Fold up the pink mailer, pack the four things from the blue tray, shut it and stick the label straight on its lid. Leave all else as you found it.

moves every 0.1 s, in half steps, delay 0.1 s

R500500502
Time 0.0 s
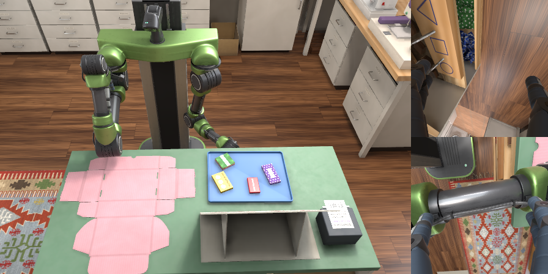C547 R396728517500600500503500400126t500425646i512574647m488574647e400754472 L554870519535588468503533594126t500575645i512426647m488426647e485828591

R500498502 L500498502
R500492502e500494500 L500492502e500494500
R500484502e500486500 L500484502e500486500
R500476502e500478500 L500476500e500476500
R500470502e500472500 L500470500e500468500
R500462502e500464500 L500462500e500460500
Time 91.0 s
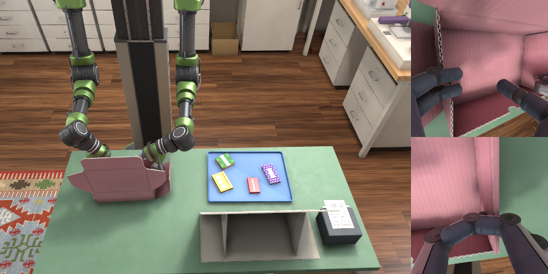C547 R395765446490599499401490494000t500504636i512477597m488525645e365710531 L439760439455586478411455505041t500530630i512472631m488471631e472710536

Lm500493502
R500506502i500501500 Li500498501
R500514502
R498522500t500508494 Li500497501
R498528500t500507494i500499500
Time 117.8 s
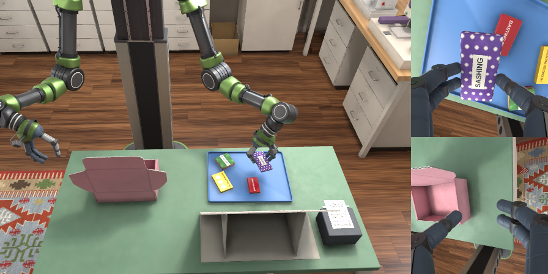C547 R358727435538590477407538496048t500467645i512532646m488532646e348707523 L555752453505600495404503472045t500530645i512468646m488468646e504701523

L358498495502506502500
L360498496503510505500
L360496496507512505500
L360496496507514505500
L360496496507512503500
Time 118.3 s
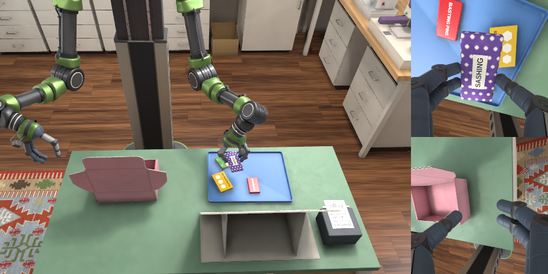C547 R359727435538590478407538496048t500467645i512532646m488532646e349707523 L526750452503600496403502477045t500530645i512468646m488468646e489707530

L360496496507512503500
L361494494506510501500
L361496494502508500500
L361498494500506500500
L360500496500506502500
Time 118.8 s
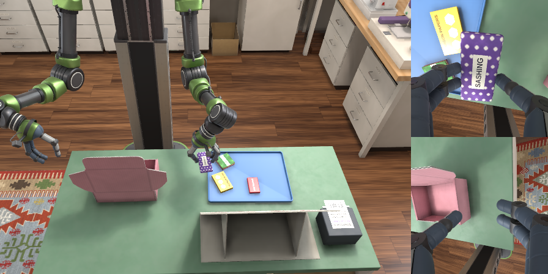C547 R359727435538590478407538496048t500467645i512532646m488532646e349707523 L497749450502600499401502485045t500530645i512468646m488468646e480709533

L360502496500506502500
L360506496500508502500
L363508494
L363510492500506500500
L363510492500506500500
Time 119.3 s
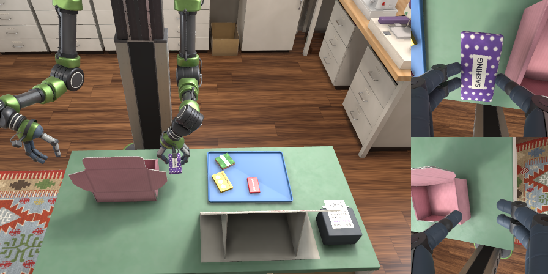C547 R359727435538590478407538496048t500467645i512532646m488532646e349707523 L467750448502600499401502490045t500530645i512468646m488468646e474710535

L361510492500508502500
L365514492
L367516493500506502500
L377526493
L388538491500504500500
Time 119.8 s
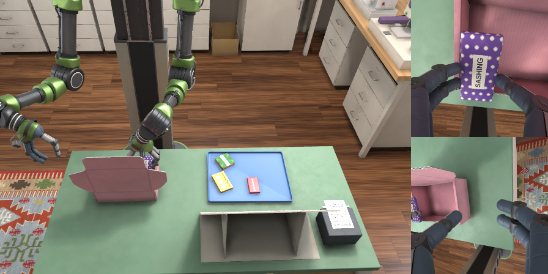C547 R359727435538590477407538496048t500467645i512532646m488532646e349707523 L438752446502600499400501494045t500530645i512468646m488468646e467709531

L412556489
L435572490
L461580490
L481582490
L493572493500500502500
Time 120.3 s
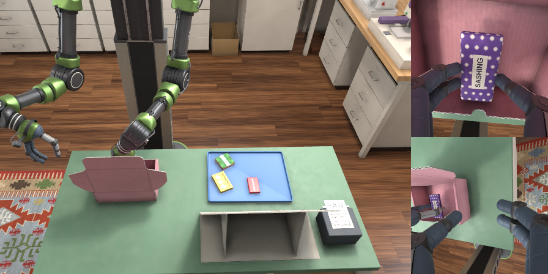C547 R358727435538590477407538496048t500467645i512532646m488532646e349707523 L423763444502600499400502496045t500530645i512468646m488468646e461707526

L499562496
L498542498
L498524500
hold
Lt500489498i500511498m500511499
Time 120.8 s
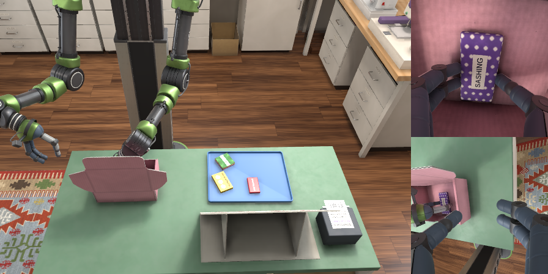C547 R359727435538590477407538496048t500467645i512532646m488532646e349707523 L422774443501600499400501496044t500530644i512468646m488468646e461706524

hold
Lt500490498i500510498m500510499
Lt500496499i500505499m500505499
L500506500t500501500i500499500m500499500
L500492502t500502500i500498500m500498500
L500476502t500503500i500497500m500497500
L499448504t500503500i500496500m500496500
L501426504t500510500i500491500m500491500
L515414507t500518501i500483501m500483501
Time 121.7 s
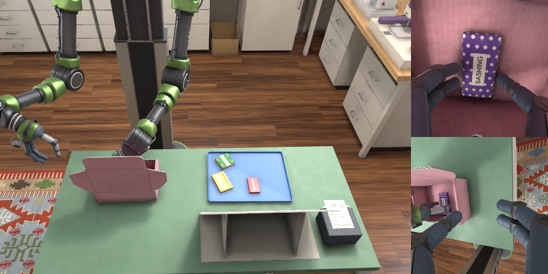C547 R359727435538590478407538496048t500467645i512532646m488532646e349707523 L423770443501600499400501496051t500533645i512465646m488465646e461706525

L533414508t500523501i500479501m500479501
L563426510500498498500i500485500m500485500
L589444513502496498500
L611466513502492498500
L624480512502490498500
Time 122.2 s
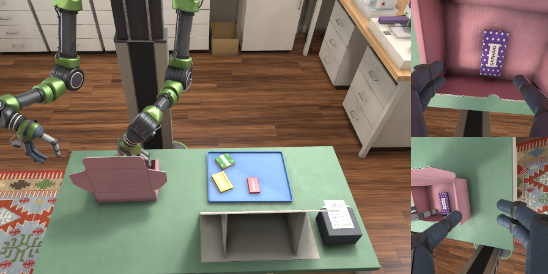C547 R358727435538590478408538496048t500467645i512532646m488532646e349707523 L430754445501600498400501495096t500557646i512443647m488444647e465708529

L630490511500488498500
L631494509500486498500
L631496509500486498500
L631498509500486498500
L631498507500486498500
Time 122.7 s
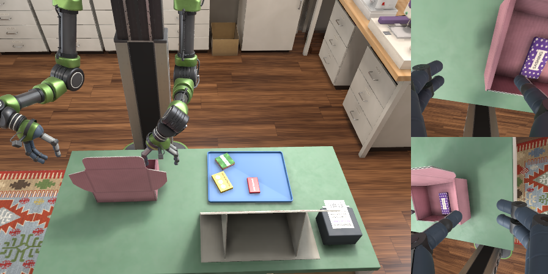C547 R359727435538590477407538496048t500467645i512532646m488532646e349707523 L457750447501600499401500487099t500559646i512442647m488442647e472710535

L632500503500484498500
L631504495500484498500
L631510488500482498500
L628516480500480498500
L627518475500480498500
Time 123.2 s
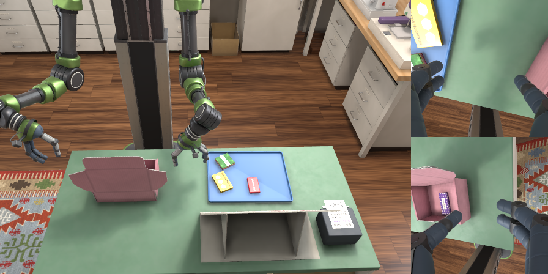C547 R359727435538590477407538496048t500467645i512532646m488532646e349707523 L489750448500600499403500475099t500559646i512442647m488442647e477710535

L628520472500480498500
L628520472500480498500
L596516478500484498500
L553508488
hold
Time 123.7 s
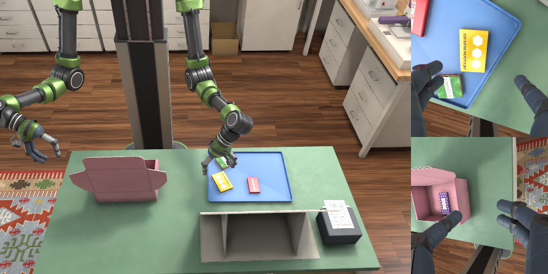C547 R359727435538590477407538496048t500467645i512532646m488532646e349707523 L514754443500600500408500462099t500559646i512442647m488442647e486706527

hold
L496500501
hold
hold
L496502501
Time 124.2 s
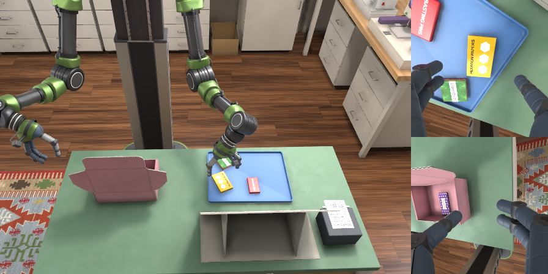C547 R358727435538590477407538496048t500467645i512532646m488532646e349707523 L519754442501600499409501460099t500559646i512442647m488442647e487706526

L493504503
L491506502
hold
hold
hold
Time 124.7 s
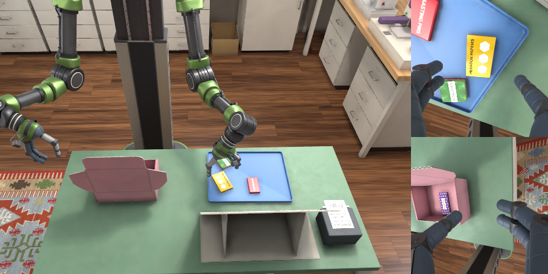C547 R359727435538590477407538496048t500467645i512532646m488532646e349707523 L518755442501600499409501460099t500559646i512442647m488442647e487706526

L495534503t500496500i500504500m500504500
L495568505t500489500i500511500m500512500
L497588507500498500500t500489500i500512500m500512500
L497582504t500489500i500512500m500512500
L497566504t500489500i500512500m500512500
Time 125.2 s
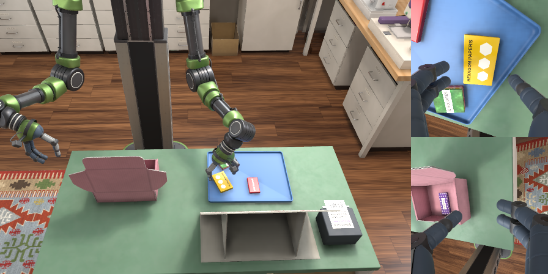C547 R359727435538590477407538496048t500467645i512532646m488532646e349707523 L518765443501600500409501459078t500548646i512452647m488453647e487707527

L498554502t500489500i500512500m500512500
L498534502t500497500i500502500m500501500
Lt500495499i500504499m500503499
Lt500497500i500504500m500504500
Lt500495500i500505500
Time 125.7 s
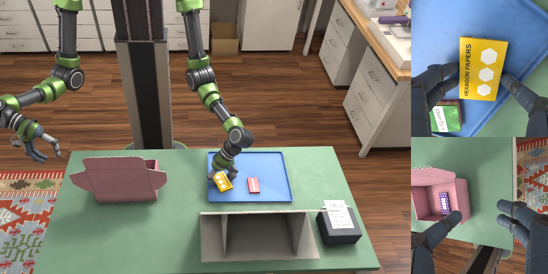C547 R358727435538590477407538496048t500467645i512532646m488532646e349707523 L518774443501600499409500459057t500538645i512463646m488463646e487706527

Lt500497500i500501500m500502500
Lt500492499i500505500m500505500
Lt500487498i500509499m500509499
Lt500487497i500510498m500510498
Lt500487497i500512498m500512498
hold
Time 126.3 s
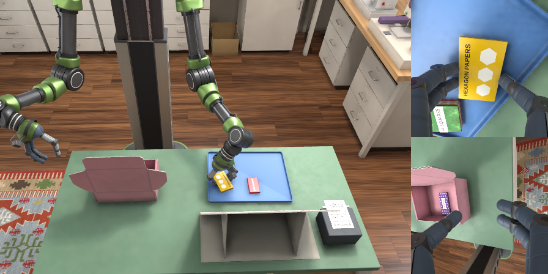C547 R359727435538590477407538496048t500467645i512532646m488532646e349707523 L518774443501600499409501459050t500534645i512466646m488466646e487706527

hold
L493474503t500488498
L493444503
L487414502500502500500
L479404504500504500500
L455412510500508498500
L430428517500514498500t500488498i500510498m500510499
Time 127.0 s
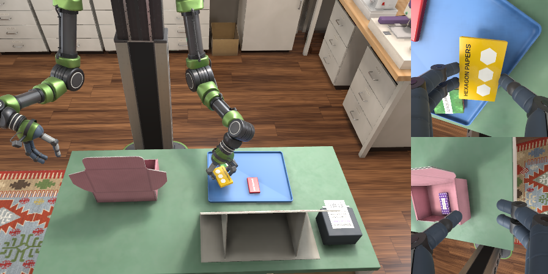C547 R359727435538590477407538496048t500467645i512532646m488532646e349707523 L517762443501600499409500459050t500534645i512467646m488466646e486707528

L400450522502520498500
L379468526502524500500t500489498
L367480525502524500500
L361488524502524500500
L360494518502522500500
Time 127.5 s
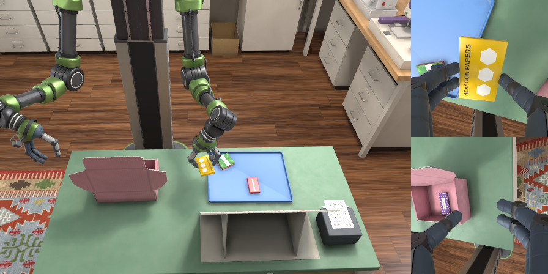C547 R359727435538590478407538496048t500467645i512532646m488532646e349707523 L500751446502600499404501470050t500534645i512467646m488466647e479709533

L360498510502518500500
L361504502500514500500
L360508496500512502500
L359510493500512502500
L359510491500512502500
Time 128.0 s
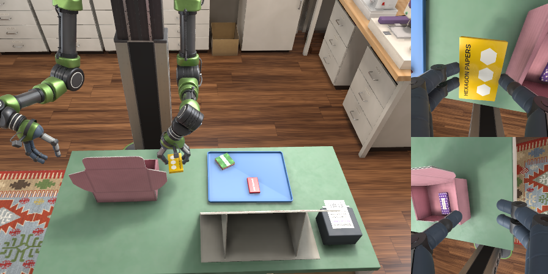C547 R359727435538590478407538496048t500467645i512532646m488532646e349707523 L468750449502600499401502485050t500534645i512467646m488466647e473710536

L361510492500512500500
L363514492502510500500
L369522491502508502500
L378532489500508502500
L398548489
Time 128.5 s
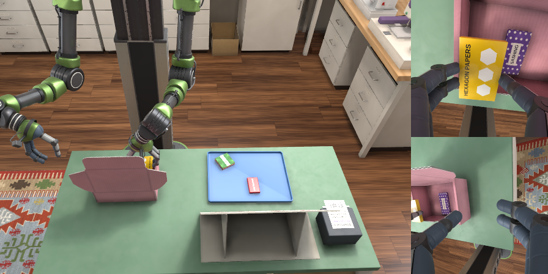C547 R359727435538590478407538496048t500467645i512532646m488532646e349707523 L438752446502600500400502493050t500534645i512467646m488466647e466709531

L421564489
L449574490
L471576490
L487568491
L495556495
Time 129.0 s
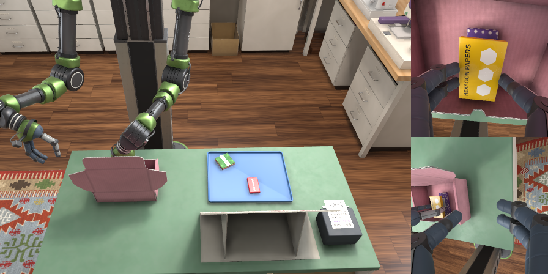C547 R358727435538590477407538496048t500467645i512532646m488532646e349707523 L422765444502600499400502496050t500534645i512467646m488466647e461707526

L498538498
hold
hold
hold
hold
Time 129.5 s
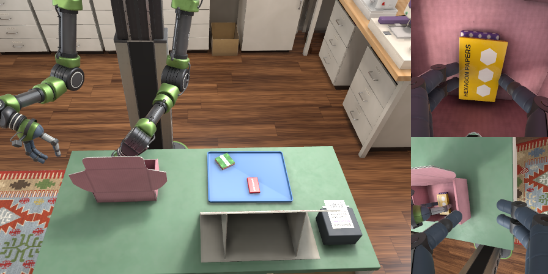C547 R359727435538590477407538496048t500467645i512532646m488532646e349707523 L422771443501600499400501496050t500534645i512467646m488466646e461706525

Lt500492499i500507499m500507499
L500504502t500497500i500502500m500503500
L500490502t500501500i500499500m500499500
L500470502t500502500i500498500m500498500
L505442505t500503500i500497500m500497500
L515422507t500504500i500496500m500496500
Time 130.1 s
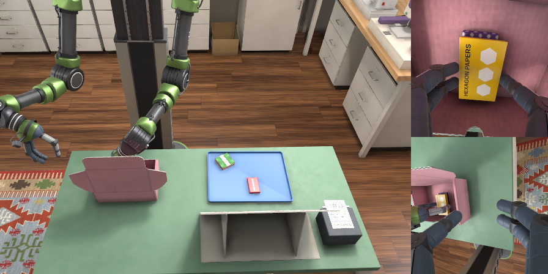C547 R359727435538590478407538496048t500467645i512532646m488532646e349707523 L422768443501600499400501496055t500536645i512464646m488464647e461706525

L539418511t500512500i500489500m500489500
L562426516502498498500t500519500i500481500m500481500
L592446522502494498500t500522500i500478500m500478500
L611464525502490498500
L625482530500486498500
